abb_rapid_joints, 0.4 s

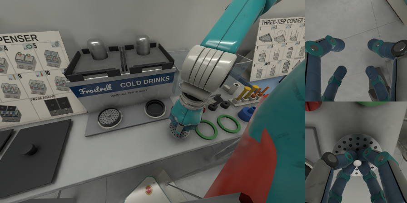R joints 53 56 -103 135 38 -71 -9, 211 -234 784, 2 0 -100, -36 93 -1, 7, tips 0 -8 124, 10 0 124, 0 12 124, -10 0 123. L joints 93 105 -121 135 -99 57 -45, 272 428 943, 1 0 -100, 0 -100 0, 45, tips 0 30 123, 29 0 123, 0 -29 123, -29 0 123. Torso joints 499. Base. Head -40 47. Camera 137 -51 1092, 52 -44 -73, -64 -77 0
T_ROB_R: MoveAbsJ [52.6,55.9,-102.8,134.7,38.3,-70.6,-8.9], vmax, fine, tool0;
T_ROB_R: g_MoveTo 6.5;
T_ROB_R: Set_thumb [0.0,-8.0,123.5];
T_ROB_R: Set_index [10.2,0.0,123.7];
T_ROB_R: Set_middle [0.0,11.9,123.6];
T_ROB_R: Set_ring [-9.7,0.0,122.7];
T_ROB_L: MoveAbsJ [92.7,105.4,-120.7,135.0,-98.7,57.1,-44.8], vmax, fine, tool0;
T_ROB_L: g_MoveTo 45.2;
T_ROB_L: Set_thumb [0.0,29.6,123.2];
T_ROB_L: Set_index [29.1,0.0,122.9];
T_ROB_L: Set_middle [0.0,-29.1,122.9];
T_ROB_L: Set_ring [-29.1,0.0,122.9];
Set_torso [499.2];
Set_base [0.0,0.0,0.0];
Set_head [-39.7,47.0];

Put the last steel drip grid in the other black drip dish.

T_ROB_R: MoveAbsJ [63.0,58.3,-97.4,129.7,55.1,-67.9,-18.9], vmax, fine, tool0;
T_ROB_R: g_MoveTo 0.0;
T_ROB_R: Set_thumb [0.0,5.0,116.5];
T_ROB_R: Set_index [-9.8,1.0,111.7];
T_ROB_R: Set_middle [1.0,-9.1,111.6];
T_ROB_R: Set_ring [7.3,1.0,112.6];
T_ROB_L: g_MoveTo 46.1;
T_ROB_L: Set_index [29.7,0.0,122.6];
T_ROB_L: Set_middle [0.0,-29.6,122.6];
T_ROB_L: Set_ring [-29.6,0.0,122.6];
